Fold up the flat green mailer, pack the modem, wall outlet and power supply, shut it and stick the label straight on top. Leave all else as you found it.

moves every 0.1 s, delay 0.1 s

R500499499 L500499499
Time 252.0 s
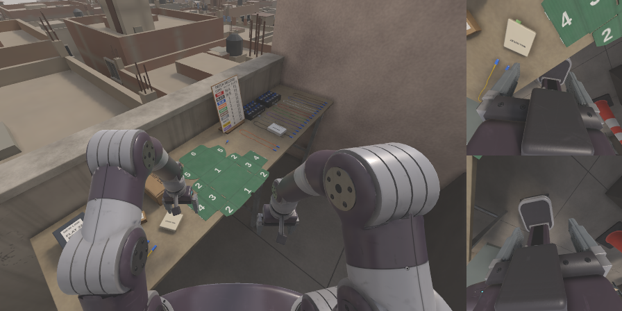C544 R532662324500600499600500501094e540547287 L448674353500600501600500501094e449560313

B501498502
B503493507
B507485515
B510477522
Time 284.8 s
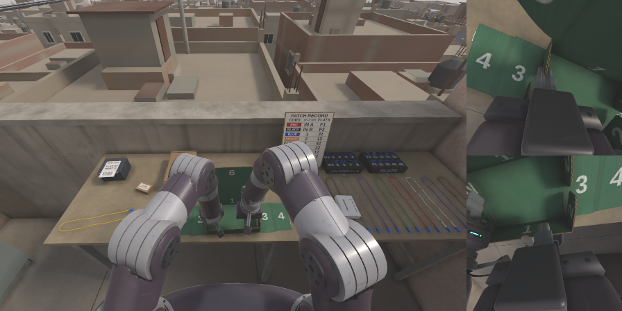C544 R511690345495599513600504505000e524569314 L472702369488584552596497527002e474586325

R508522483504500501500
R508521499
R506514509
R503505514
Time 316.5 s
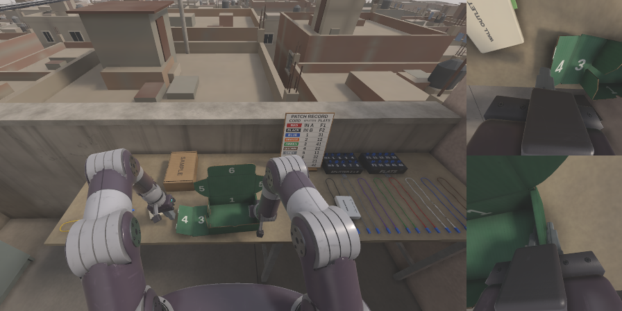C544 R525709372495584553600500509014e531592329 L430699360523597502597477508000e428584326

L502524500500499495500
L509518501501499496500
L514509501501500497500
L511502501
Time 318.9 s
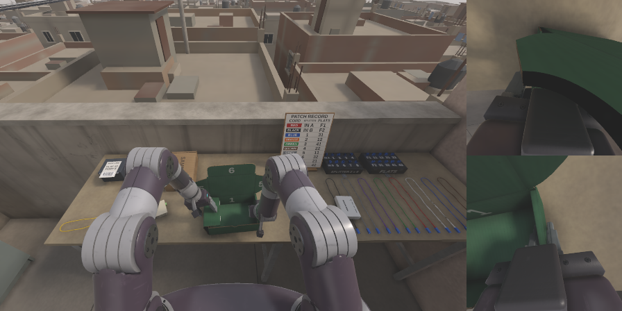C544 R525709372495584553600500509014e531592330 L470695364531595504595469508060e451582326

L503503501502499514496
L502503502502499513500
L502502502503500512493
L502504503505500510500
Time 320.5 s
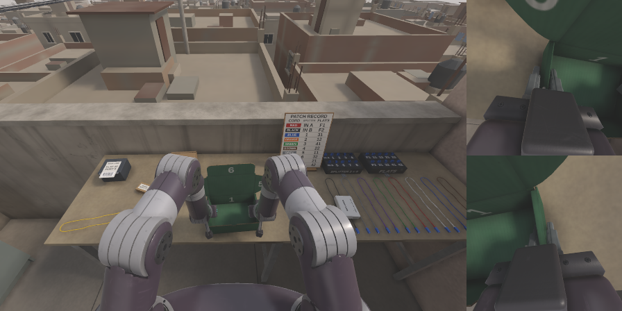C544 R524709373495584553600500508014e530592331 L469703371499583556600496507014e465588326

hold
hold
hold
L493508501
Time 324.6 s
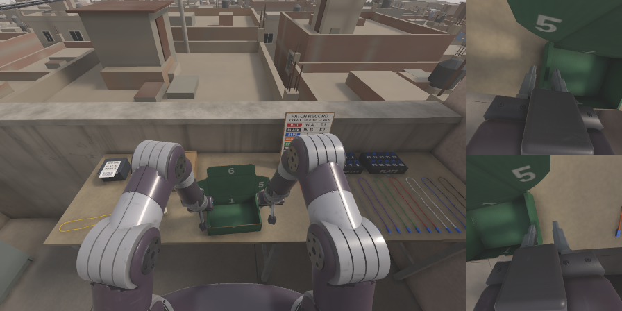C544 R534686364497595530600501508034e540567318 L468689364505593535599492506034e460570319

R553497499498503497511e529502494 L471492488493515507500
R556498502499503497500e531504499 L466495490495517507500
R554499504499502497504e529505502 L466496493496517507504
R544500503499502498500 L472497496496514505500
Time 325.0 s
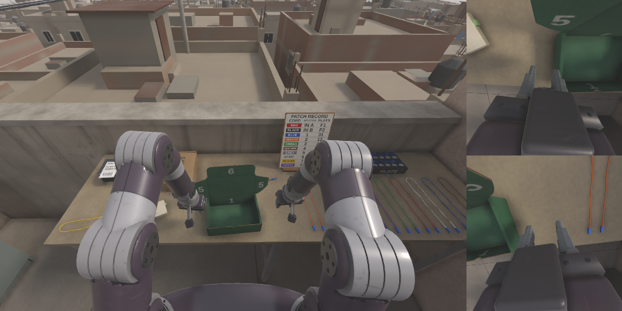C544 R554685365502596528600497504046e551568315 L457685359502597524599501488034e455565318

R535500503499502498504 L478498500497511503504
R530501502499502498500 L480499501497510503500
R528501502499501498503 L481499501497509503505
R528500503 L481499502497509501500
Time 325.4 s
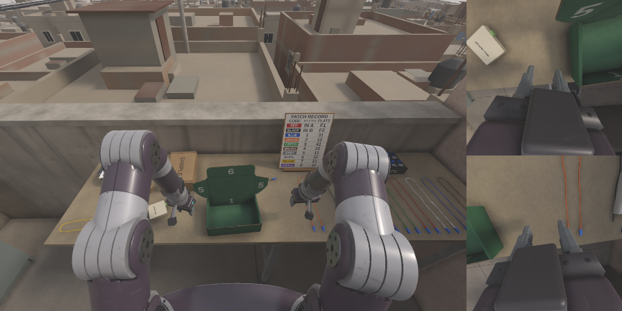C544 R570685366504596526600495502054e559570315 L447684359500598519595506470040e448565319

R528499503500500500504 L482500504498510499505
R528499502500500501500 L482500505498510499500
R531500502500501502508 L479500506498511499511
R541500504501501503500 L472500508497514499500
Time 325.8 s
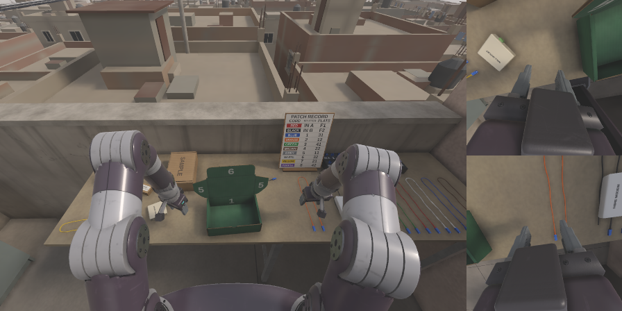C544 R582686368504597526600495502061e566573315 L440684361502599515590505456050e443566319

R550500505502500504508 L467501510497518500510
R554499506501500503500 L464501512497519502500
R555499506501501501508 L463500512497519503510
R554500506500501500500 L463500512497519504500
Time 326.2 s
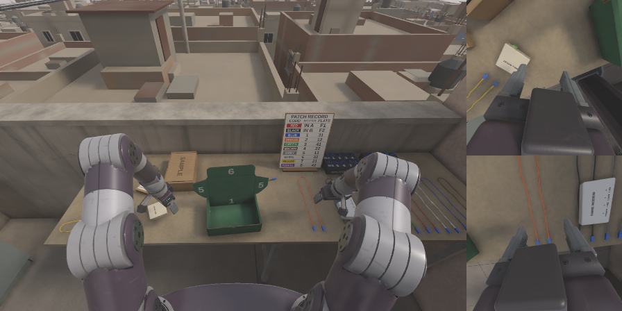C544 R601686371499596527600501502077e578579314 L427685365505599510577502436071e434570321

R552500506500501499506 L464500512497518504509
R550499505500502499500 L466500511497517504500
R544499505500502499503 L470500510498516503504
R533499503 L477500507498512502500
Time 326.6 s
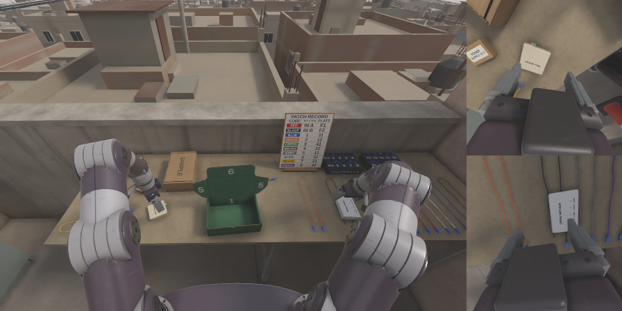C544 R623686374499596527600501500091e590588314 L412685370502600504557502418090e426576324

R521499502 L484500504499507502500
R509499501 L492499501500503502500
R502499500 L497499500
L500499499500500500500
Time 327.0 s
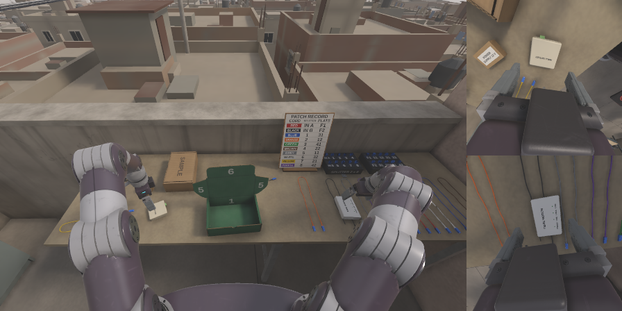C544 R633686375499596526600501499094e595595314 L404685372500600501546502411094e423580325

L500500499
hold
R499499499
hold
R499498498
R500498498 L499499498
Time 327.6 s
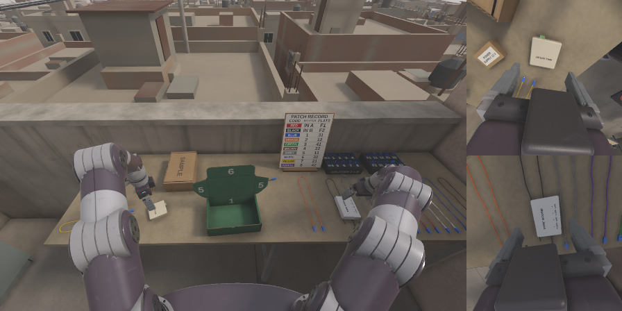C544 R634686375500596527600501499094e595595315 L405685373499600501546501411094e423580325

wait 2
R499499499
hold
R500503499
R501510499499501500500 L500499499
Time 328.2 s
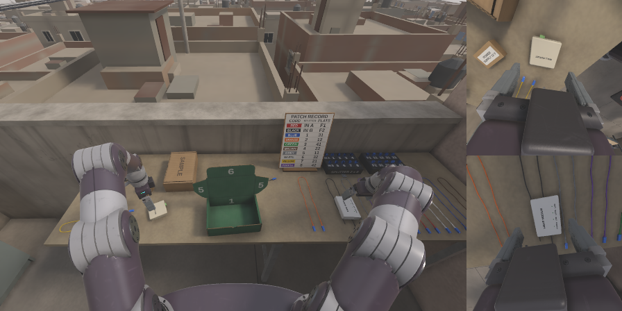C544 R634686375500596527600501499094e595594314 L404685372499600501546501411094e423580325

R502518499498502499500
R502524499
R501527499499501500500
R500526499
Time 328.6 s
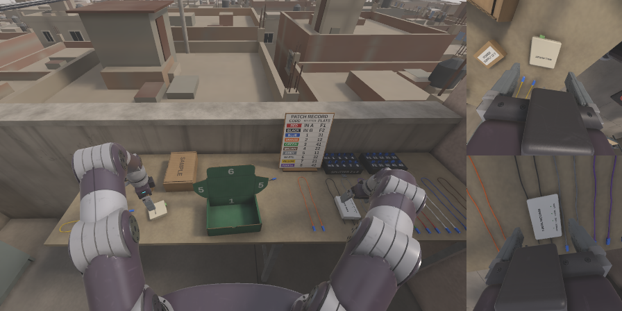C544 R634693375501597525600500497094e596600316 L405685372499600501546501411094e423580325

R500525499
R500524498
R500521498
R500517499
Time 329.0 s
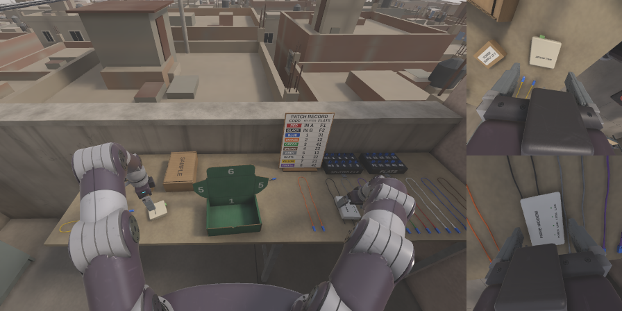C544 R635704375500597524600500497094e597610317 L405685372499600501546501411094e423580325

R499511499
hold
hold
R499498499500500500493
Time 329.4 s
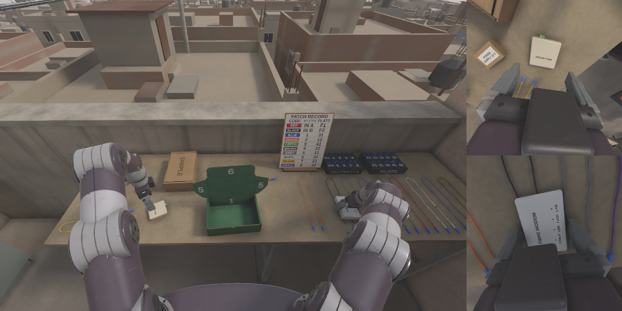C544 R635710375501597524600500497094e597615317 L404685372499600501546501411094e423580325

hold
R499499499500500500493
R499499499500500500493
R499499499500500500493
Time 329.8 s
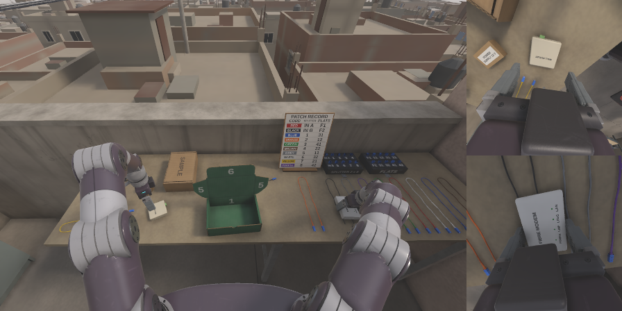C544 R635710375500597524600500497083e597615317 L405685372499600501546501411094e423580325

R500499499500500499493
hold
hold
R499499499
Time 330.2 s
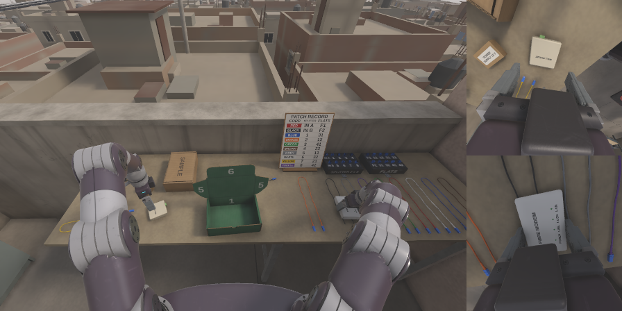C544 R635710375501597524600500497080e597615317 L405685372499600501546501411094e423580325

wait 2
R500490499
R500480499
R499464500 L499499499
R495455498500499501500
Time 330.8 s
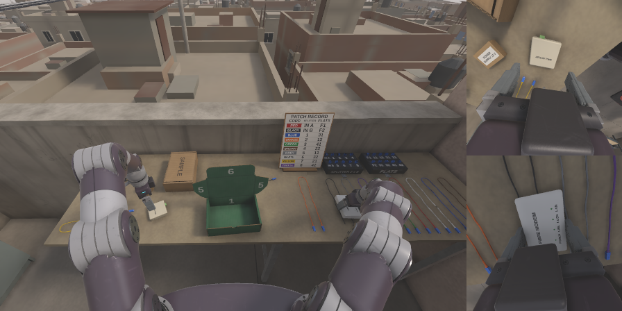C544 R635706375501597524600499497080e596611317 L404685372499600501546501411094e423580325

R484453497500498501500
R470461496500498500500
R455476495500498500500
R445489494
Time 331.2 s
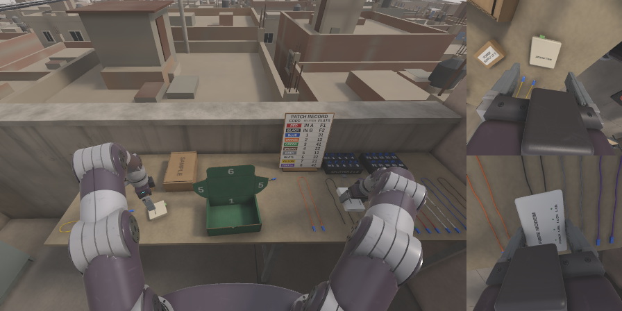C544 R629689374501597524600499499080e592593316 L404685372499600501546501411094e423580325

R442496494500499501500
R442498494500498500500
R442499494499499499500
R442498493498499497500e465487500
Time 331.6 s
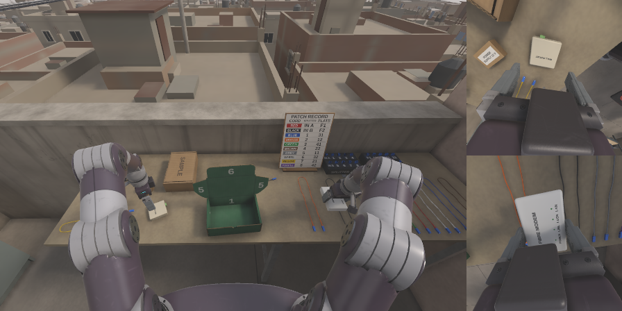C544 R606687372501597524600499501080e580581315 L404685372499600501546501411094e424580325

R442498494498500496500e463488501 Le501505499
R442498494499500496500
R442497494500499499500
R442499493501498502500
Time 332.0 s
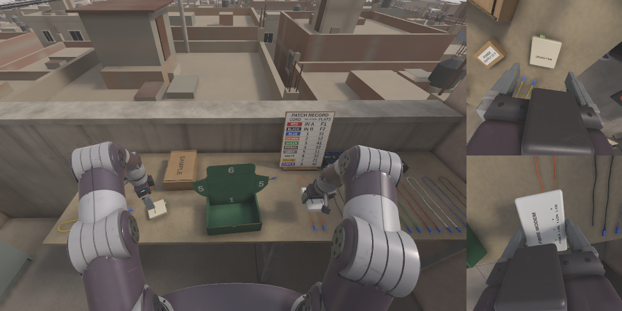C544 R582684369507597522600493501080e565573316 L405683373499600501546501411094e424578324

R442499494501498503500
R442499494501498504500
R442498494501497504500
R442499493500497504500
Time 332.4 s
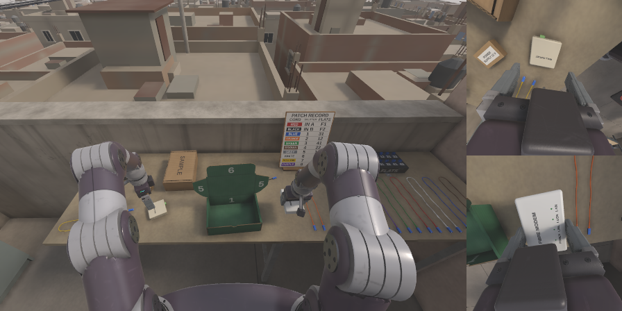C544 R559684367504597524600495503080e552570315 L405683373499600501546501411094e424579324

R442500494500497504500
R442500496500498504500
R442502498500498504500
R443503499500497504500
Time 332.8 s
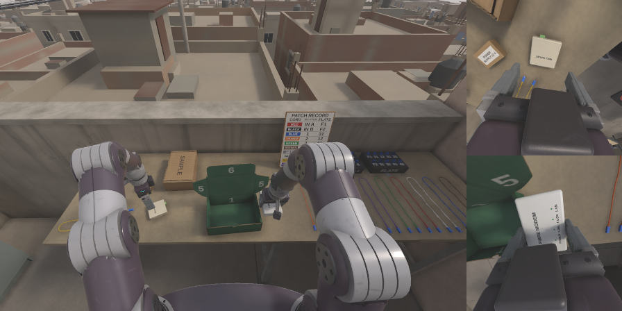C544 R535685364499597524600499507080e540569314 L405683373500600501546501411094e424579324

R445505501499497504500
R450505501499498504500
R461504501499499503500
R474502501500499502500
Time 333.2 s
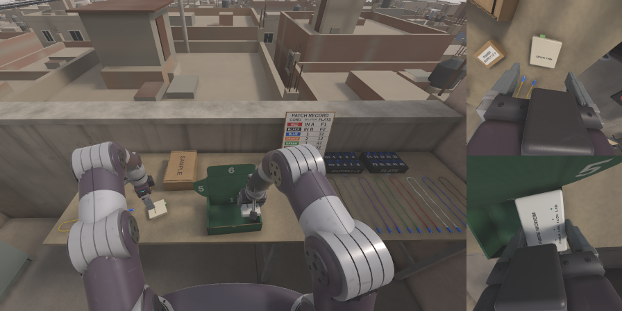C544 R513687365494597522599504510080e528572315 L405683373500600501546501411094e424579324

R487500500
hold
R500499499
hold
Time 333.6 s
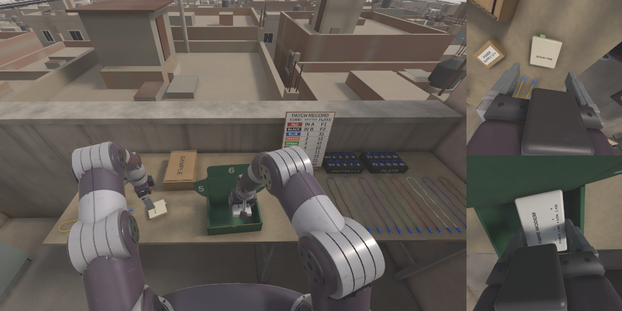C544 R506688365492597522599505511080e525574315 L405683372500600501546501411094e424579324

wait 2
R502498499
hold
R502499499
hold
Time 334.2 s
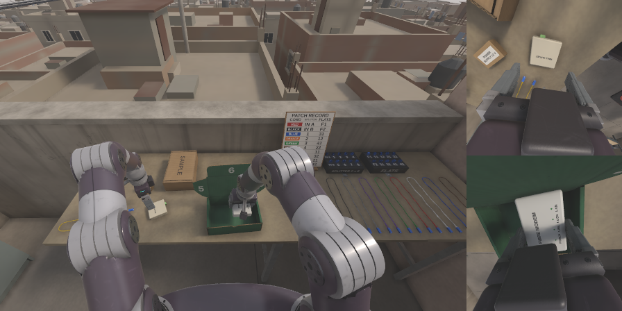C544 R506688365492597522599505511080e525574315 L405683372500600501546501411094e424579324

hold
hold
R502499497
R503502495
R503512495
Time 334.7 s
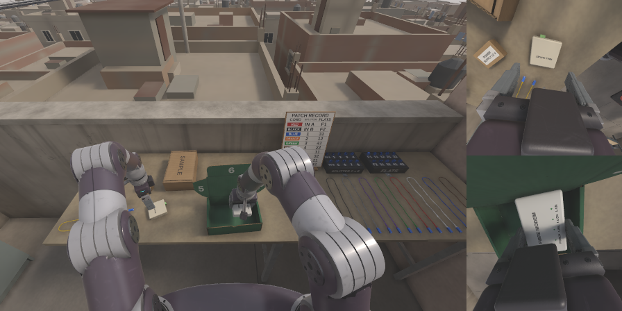C544 R506688365492597522599505511080e525574315 L405683372500600501546501411094e424579324

R503523496
R502529498
R501529498
R501524499
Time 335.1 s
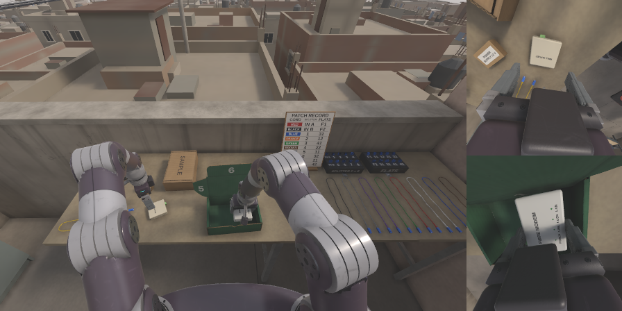C544 R507697364493597522599505511080e524580318 L405683373500600501546501411094e424579324

R501519499
R501514499
R501511498500500500510
R501506498
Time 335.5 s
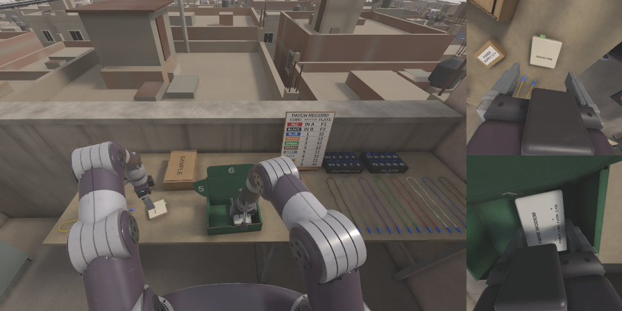C544 R507706363492597522599505511080e523587321 L405683372500600501546501411094e424579324

hold
R500500500
hold
hold
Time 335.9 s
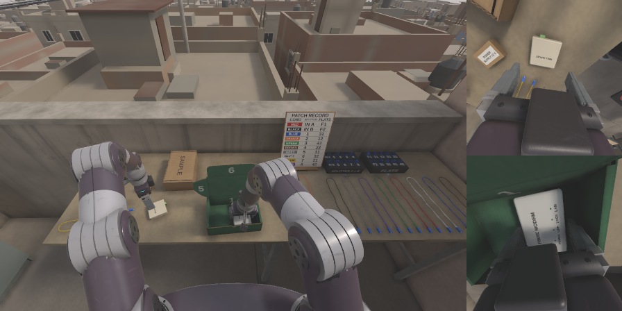C544 R507708363493597522599505511090e523589322 L405683372500600501546501411094e424579324

hold
R501490498 L502506500
R501480498 L502514501500501500500
R501467498 L503521501
R503459497 L503525501499501500500
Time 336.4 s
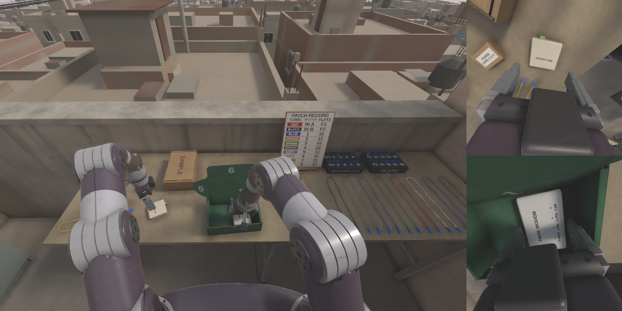C544 R507704363492597522599505510090e523586321 L405686373500600501546501411094e424581325

R514457496 L502527501499501500500
R529462495500500499500 L501527500500501500500
R544475495500500497500 L502526500
R553487494500501496500 L502524499
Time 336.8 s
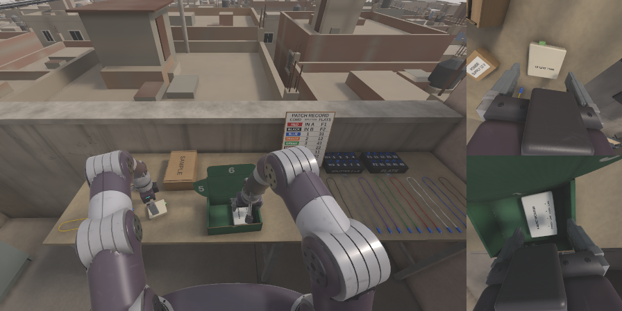C544 R513687362493597522599505511090e529572314 L406698374500600500544500410094e423590329

R557490496498501496500 L501521499
R557488498495501497500 L500516499
R553485501491500500500 L500509499
R546483503490499504500
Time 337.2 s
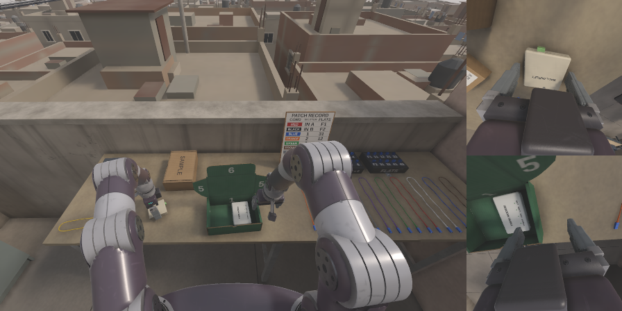C544 R534682361497598520600501510090e540567312 L406707374500600500544500410094e422598331

R535484503491499504500
R524489502493500501500
R513493501
hold
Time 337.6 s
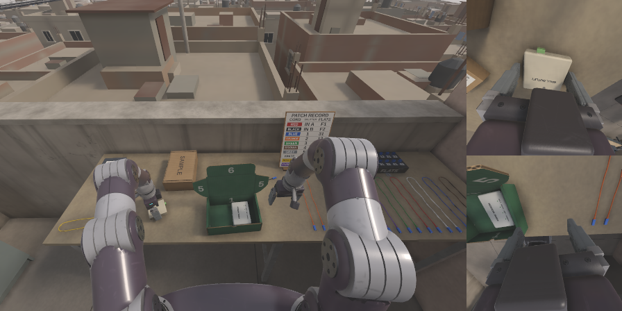C544 R548676363492599507599507510090e550565313 L405708374500600500544500410094e422598331

R501499499
L501499499500500500495
hold
L501499499500500500495
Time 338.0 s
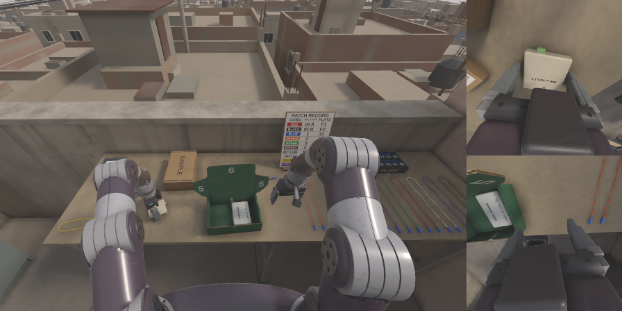C544 R550676363493600506599506510090e551565314 L406708374500600500544500410090e422598331

hold
L500499499500500500495
hold
L500498500500500500495
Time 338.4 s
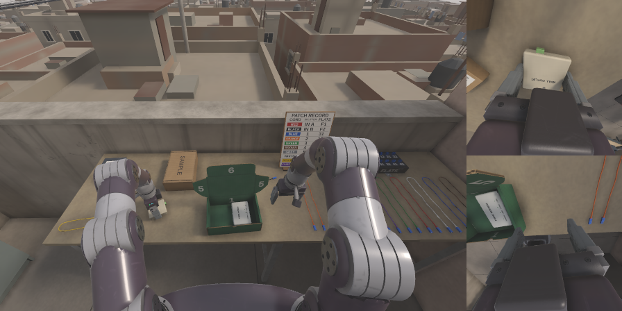C544 R550676363493600506599506510090e550565314 L406708374500600500544500410080e422599331

hold
L501499499501500500495
L501499499501500500504
hold
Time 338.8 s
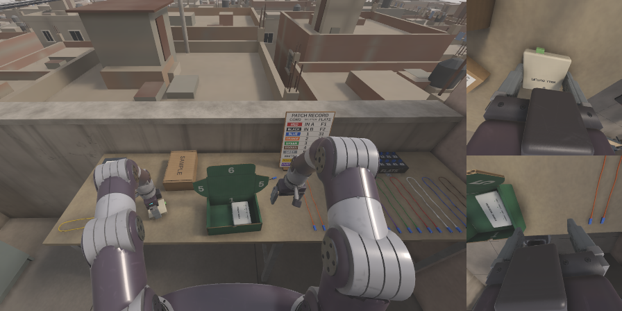C544 R550676363493600506599506510090e550565314 L406708374500600500544500410079e422598331

L500499499
hold
L500497499
L500491499500498500500
L500482499500496500500
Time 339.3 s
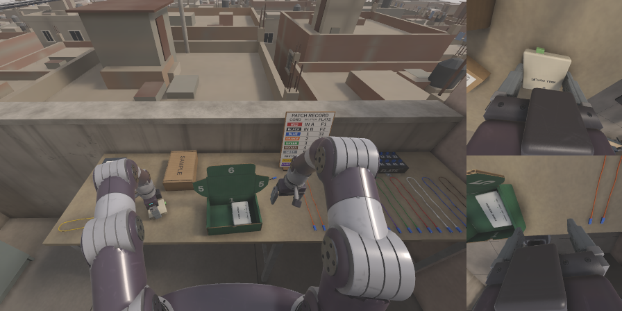C544 R550676363493600506599506510090e550565314 L405707374500600501544500410079e422598331

L501470499500494500500
L502460498500491500500
L509456497499487500500
L518458494499484500500
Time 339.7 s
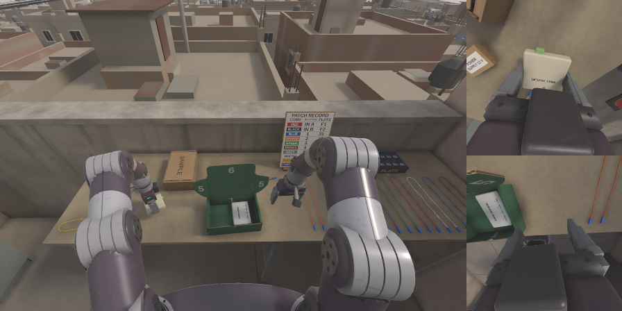C544 R550676363493600506599506510090e550565314 L406694374500600501554501416079e423589328

L530471491499483500500
L540486488499482500500
L546495487500481500500
L548497486500481500500
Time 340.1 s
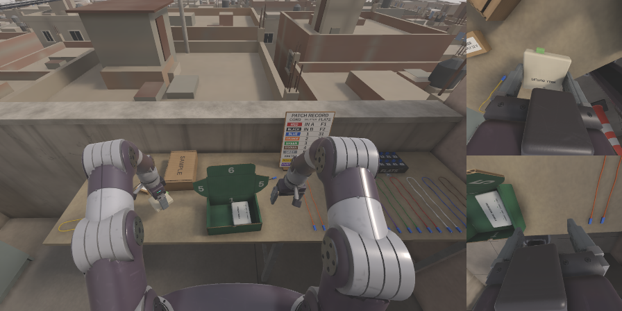C544 R550676363493600506599506510090e550565314 L419685370499600500574501433079e431577325

L549498486500482499500
L548498486499482499500
L548498486499481500500
L549499485500481500500
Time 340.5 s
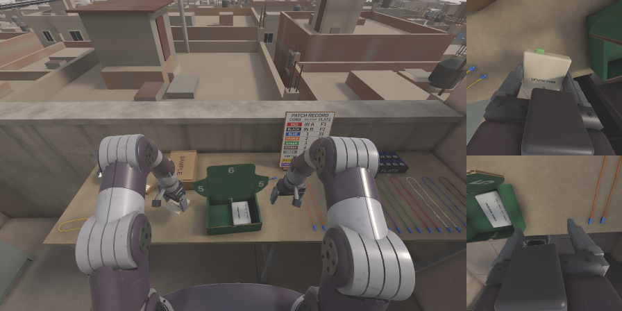C544 R550676363493600506599506510090e550565314 L439684365499600500589501455079e442571323

L550499487500482499500
L552499490500482499500
L553501494500484499500
L553502498500486500500
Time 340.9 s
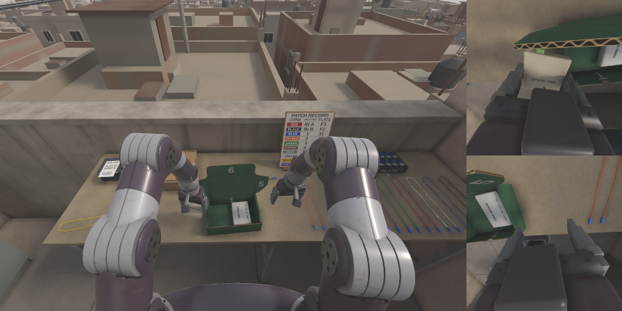C544 R550676363493600506599506510090e550565314 L460684360499600500598501480079e455569322

L553503502500489500500
L553503506500491499500
L553503508500491499500
L552503508501491499500
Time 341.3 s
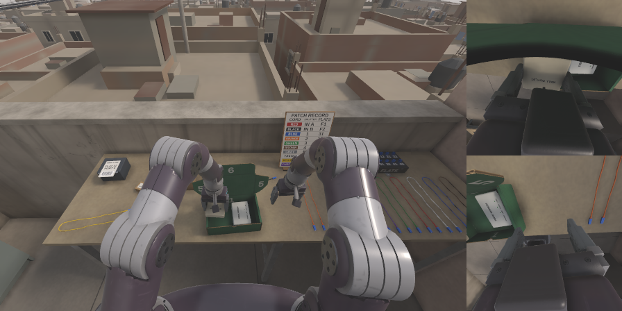C544 R550676363493600506599506510090e550565314 L482685362499600500600501496079e468572321

L550504508501492499500
L545503507501494499500
L534502505500495499500
L523501504500497499500
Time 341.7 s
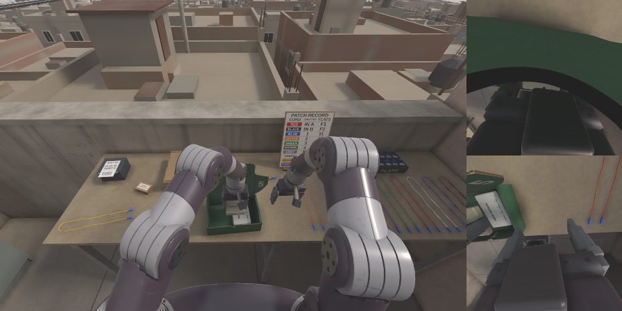C544 R549676363493600506599506510090e550565314 L502687365499600500600501507079e480579322

L511500502
L503500500
hold
hold
L500505499
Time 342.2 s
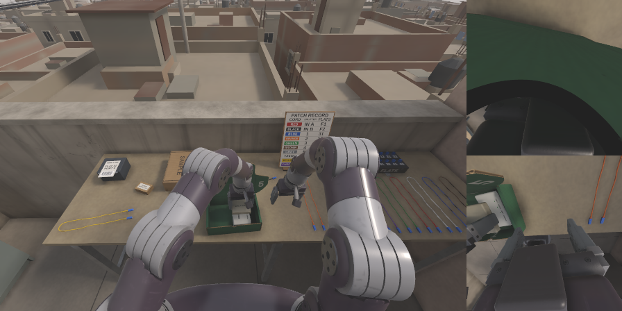C544 R550676363493600506599506510090e550565314 L506687366500600500600500509079e483581322

L500511499
L500518499
L500520499501499500500
L500519498
